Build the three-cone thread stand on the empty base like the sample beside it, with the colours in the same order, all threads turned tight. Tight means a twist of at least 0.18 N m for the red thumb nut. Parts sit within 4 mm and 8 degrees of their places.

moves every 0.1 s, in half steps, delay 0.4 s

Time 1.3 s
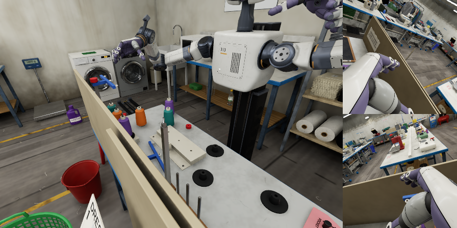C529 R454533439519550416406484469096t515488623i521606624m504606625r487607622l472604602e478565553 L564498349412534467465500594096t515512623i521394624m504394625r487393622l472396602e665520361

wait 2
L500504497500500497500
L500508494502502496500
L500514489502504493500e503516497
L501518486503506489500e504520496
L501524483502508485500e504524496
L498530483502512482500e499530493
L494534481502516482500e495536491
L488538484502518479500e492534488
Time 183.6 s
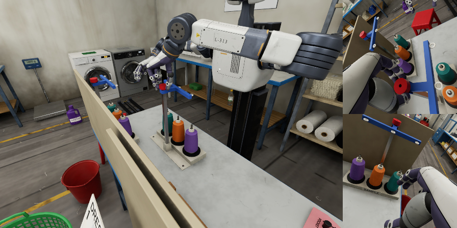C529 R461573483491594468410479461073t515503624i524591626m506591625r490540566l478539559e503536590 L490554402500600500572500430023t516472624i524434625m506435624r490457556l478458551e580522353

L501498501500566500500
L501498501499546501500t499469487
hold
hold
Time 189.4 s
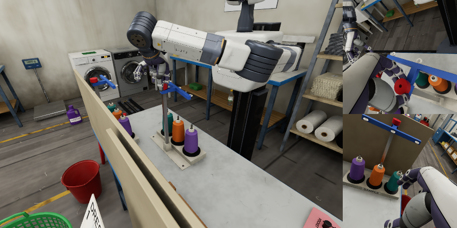C529 R461573483491594468410479461073t515503624i524591626m506591625r490540566l478539559e503536590 L490554402500600501477501403023t514473624i524434626m506436625r490457556l478458551e557526368

hold
hold
hold
hold
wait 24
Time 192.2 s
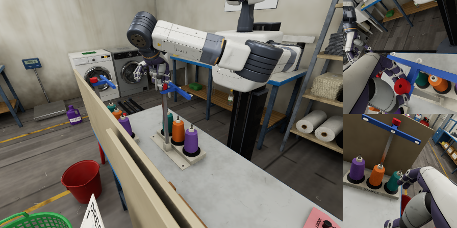C529 R461573483491594468410479461073t515503624i524591626m506591625r490540566l478539559e503536590 L490554402500600501477501403023t514473624i524434626m506436625r490457556l478458551e557526368

hold
hold
hold
hold
hold
hold
Lt498469488i498518494m499514494
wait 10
L503500500499496499500t497472490i498516495m500512495
L503500500499488499500t496480493i499512496m500508496
L501500499500478500500t495484495i499510497m500506497
L501500499500472500500t497487497i499508498m501505498
L500500500500468500500t499490498i499506498m501504499
L500500500500466500500t502491499i499505499
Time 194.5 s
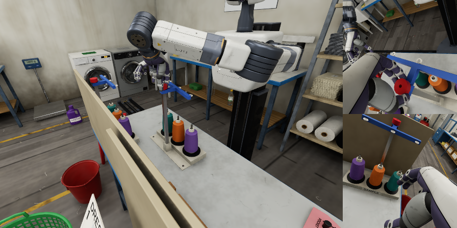C529 R461573483491594468410479461073t515503624i524591626m506591625r490540566l478539559e503536590 L490554403500600500478500402023t514473624i524434626m506436625r490457556l478458551e557526368

L500500500500466500500t503492499i499504499m500504499
L500500500500470500500t504492499i499503499m500503499
L500500500500476500500t504493499e522490485
L500500500500482500500r500500501l500500501
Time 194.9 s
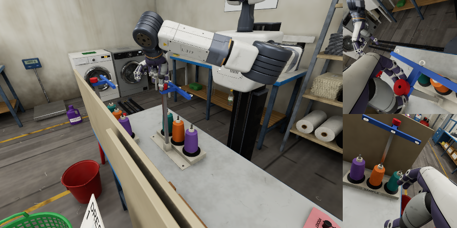C529 R461573483491594468410479461073t515503624i524591626m506591625r490540566l478539559e503536590 L490554402500600500496500400024t510474624i524435625m507434625r490457556l478458551e561527364

Lt504494499i499503499
Lm499503499r500501502
Lt505494499l501501501
Ll501501501
